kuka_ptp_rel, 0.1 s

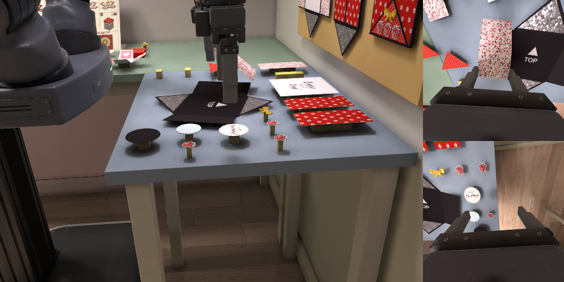R joints 16 26 2 100 -26 52 1, 449 -344 141, 0 0 -100, 0 -100 0, 110. L joints -40 47 -19 100 -19 46 23, 451 58 111, 6 15 -99, -27 -95 -16, 67. Torso joints 534. Camera 399 -920 313, 3 90 -43, 100 -6 -4

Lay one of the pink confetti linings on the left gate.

L: PTP_REL {A1 -0.14, A2 0.29, A3 -0.02, A4 0.45, A5 -0.07, A6 -0.65, A7 0.38}
L: GRIP(58.4)
